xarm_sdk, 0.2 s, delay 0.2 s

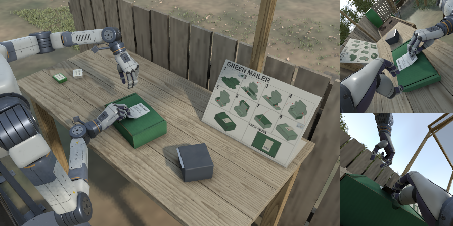R 502 -16 93, 87 0 -50, 50 1 87, 0, tips 15 41 124, 24 52 125, 6 52 125, -10 43 56, -22 42 51. L 582 93 156, 0 0 -100, -11 99 0, 34, tips 15 -22 124, 24 -71 125, 6 -71 125, -10 -40 66, -22 -39 60. Base. Camera 28 -958 956, 46 61 -64, 80 -61 -1
right.set_servo_cartesian([502.0, -16.4, 93.3, 119.9, 0.3, 90.4])
right.set_gripper_position(0)
right.move_thumb(15.0, 40.9, 123.8)
right.move_index(23.9, 51.7, 124.9)
right.move_middle(5.9, 51.7, 125.4)
right.move_ring(-9.9, 43.2, 55.5)
right.move_little(-21.7, 41.5, 50.9)
left.set_servo_cartesian([581.7, 93.4, 156.1, 179.9, -0.2, -173.9])
left.set_gripper_position(302)
left.move_thumb(15.0, -22.1, 124.2)
left.move_index(23.6, -71.2, 125.3)
left.move_middle(6.3, -71.2, 125.1)
left.move_ring(-9.9, -40.2, 66.2)
left.move_little(-21.8, -38.7, 59.5)
base.move(0.0, 0.0, 0.0)

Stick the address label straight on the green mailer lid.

right.set_servo_cartesian([500.4, -16.7, 95.9, 120.4, 0.1, 89.1])
right.move_thumb(16.0, 51.9, 119.8)
right.move_index(22.2, 45.3, 122.2)
right.move_middle(5.9, 43.7, 121.4)
right.move_ring(-10.3, 42.7, 55.6)
right.move_little(-21.3, 41.5, 50.9)
left.set_servo_cartesian([580.8, 48.7, 137.2, 179.9, -0.2, -174.4])
left.set_gripper_position(297)
left.move_thumb(15.0, -22.4, 123.9)
left.move_index(23.6, -70.8, 125.5)
left.move_middle(6.2, -70.4, 124.4)
left.move_ring(-10.3, -40.2, 66.4)
left.move_little(-21.5, -38.6, 59.5)
